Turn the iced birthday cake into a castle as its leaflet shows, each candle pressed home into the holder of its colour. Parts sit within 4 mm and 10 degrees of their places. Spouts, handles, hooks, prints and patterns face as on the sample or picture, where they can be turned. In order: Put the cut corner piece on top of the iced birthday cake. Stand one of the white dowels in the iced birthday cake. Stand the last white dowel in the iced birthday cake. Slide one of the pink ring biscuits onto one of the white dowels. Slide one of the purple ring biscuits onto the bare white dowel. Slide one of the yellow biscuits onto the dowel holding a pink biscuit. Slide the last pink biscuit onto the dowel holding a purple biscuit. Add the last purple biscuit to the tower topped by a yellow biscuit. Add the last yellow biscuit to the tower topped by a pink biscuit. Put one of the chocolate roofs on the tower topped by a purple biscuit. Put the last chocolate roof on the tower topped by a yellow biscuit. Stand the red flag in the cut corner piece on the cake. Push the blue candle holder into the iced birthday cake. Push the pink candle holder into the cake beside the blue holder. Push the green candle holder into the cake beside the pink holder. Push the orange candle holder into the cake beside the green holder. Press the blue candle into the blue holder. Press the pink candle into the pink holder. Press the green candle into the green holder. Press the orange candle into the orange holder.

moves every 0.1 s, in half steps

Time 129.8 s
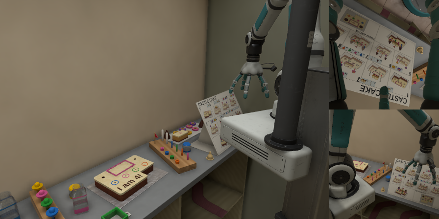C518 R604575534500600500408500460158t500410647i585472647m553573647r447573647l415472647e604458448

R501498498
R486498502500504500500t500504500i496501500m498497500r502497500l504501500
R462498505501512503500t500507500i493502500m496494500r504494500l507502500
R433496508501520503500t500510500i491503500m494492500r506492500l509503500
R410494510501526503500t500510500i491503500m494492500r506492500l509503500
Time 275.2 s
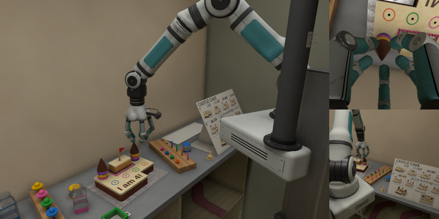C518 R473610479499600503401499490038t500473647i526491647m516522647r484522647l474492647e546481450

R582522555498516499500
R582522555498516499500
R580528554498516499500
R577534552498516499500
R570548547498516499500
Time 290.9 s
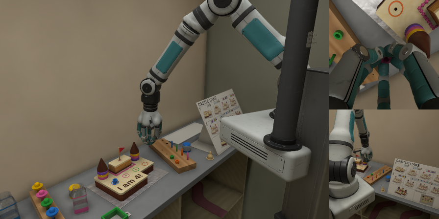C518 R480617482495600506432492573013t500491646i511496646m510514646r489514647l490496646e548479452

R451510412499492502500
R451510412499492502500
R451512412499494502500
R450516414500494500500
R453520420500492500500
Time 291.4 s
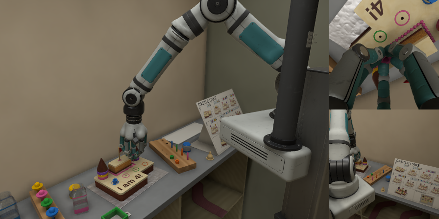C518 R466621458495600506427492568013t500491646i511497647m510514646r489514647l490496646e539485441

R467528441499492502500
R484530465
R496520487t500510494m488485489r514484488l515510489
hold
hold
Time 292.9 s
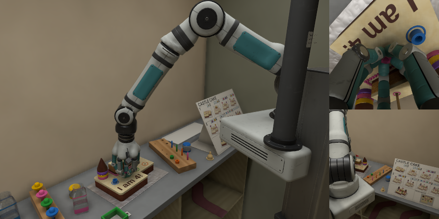C518 R461634448494600506425492566013t500492646i510497646m510514646r489514647l489497646e531495438

hold
R503498499
R503496499
hold
R503496499t499509495
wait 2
Rt500495500i503499500m502503500r498503500l497499500
hold
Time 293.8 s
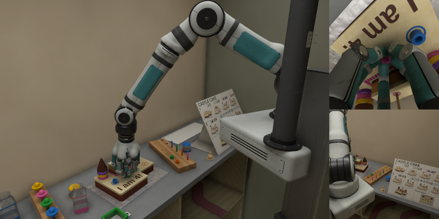C518 R461634448494600505425492566017t500489646i512496647m511516646r488516647l488496646e531494438

Ri503499500l497499500
Rt500495500i503499500m502503500r498503500l497499500
Rt500498500i503499500m502503500r499502500l497499500
Ri503499500l497499500
Rt500500501
Rt500499501
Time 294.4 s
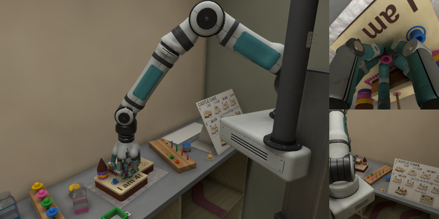C518 R461634448494600505425492566025t500485646i517495647m514520646r486519647l483495646e531494438

hold
Rt500498501
hold
Rt500497501
R502496501500498500500t500497501
R509482505500496500500t500497501
R518468514500494500500t500499500r500501499
R542472533500490500500t500501499
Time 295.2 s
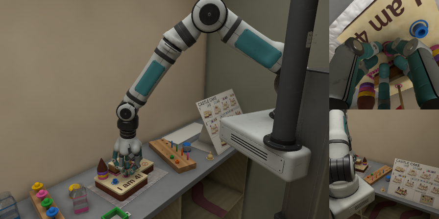C518 R463630451494600505423492563027t500482647i517495647m514520646r486519647l483495646e534491438

R564484551500486500500
R575492560500482500500t500502500r499501500
R577494564500480500500m501500500
R579496565500480500500
R580496563500480500500
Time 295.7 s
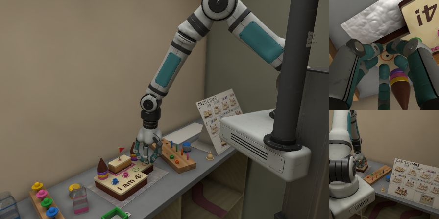C518 R484629468493600503413492548027t500484647i517495647m514520646r486520647l483495646e543483447

R580498563501482498500
R578498562501482498500
R578498562500482500500
R575498560500482500500
R559504548503484499500
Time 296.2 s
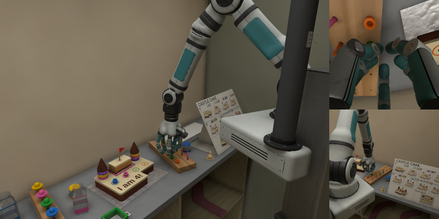C518 R504629485492600502406492533027t500484647i517495647m515520646r486520647l483495646e553478458

R540510532503488499500
R522508514
hold
hold
hold
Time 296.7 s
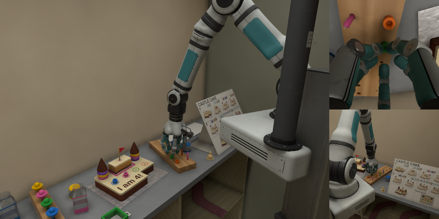C518 R508630488492600503405492529027t500484647i517495647m515520646r486520647l483495646e554478461

R500514500
R500530500
R502532501
R503526499
R503514499
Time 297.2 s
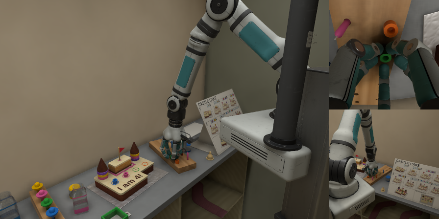C518 R507637488493600502405492529027t500485646i517495647m515520646r486520647l483495646e550483463

hold
Rt500498500
hold
Rt500501500i498500500m499499500r501499500l501500500
Rt500504500i495501500m497497500r503496500l504501500
hold
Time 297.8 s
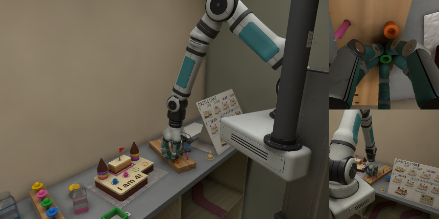C518 R507637488493600503405492529023t500486646i514495647m513518646r487518647l485495646e550483463

Rt500504500i495502500m497496500r503496500l504501500
Rt500504500i495502500m497496500r503496500l504502500
Rt500504500i499500500m497496500r500499500l505502500
Rt500503500i500500499m497496500r500500499l500500499
Rt500503498i493502497m498496498r504494497l505501497
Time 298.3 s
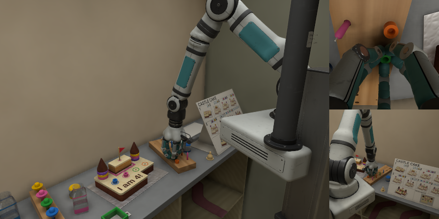C518 R507637488493600503405492529017t500490647i513496647m510515648r488517647l487496647e550483463

Rt500507495i486504493m494491493r509488493l512504493
Rt500512492i480506488m490486489r512483489l518506489
Ri480506487m490486489r512484489l518506488
Rm490487490
Rm491487491l517507489
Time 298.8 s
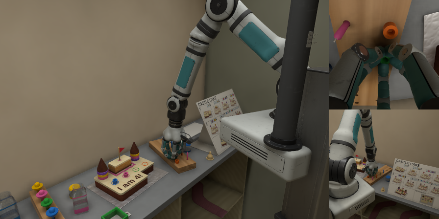C518 R507637488493600503405492529013t500491646i511497647m509514645r488514646l489495646e550483463

hold
hold
R503478499
R503456499r514486489
R500434496500504500500
R492424489500510500500
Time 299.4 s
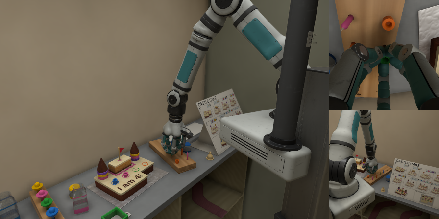C518 R507629488493600503405492530013t500491646i511497647m510514646r489514647l488496646e555478460

R468434475500514500500
R443454458500514500500
R427480445498514499500
R421496439500516500500
R420506437499516502500
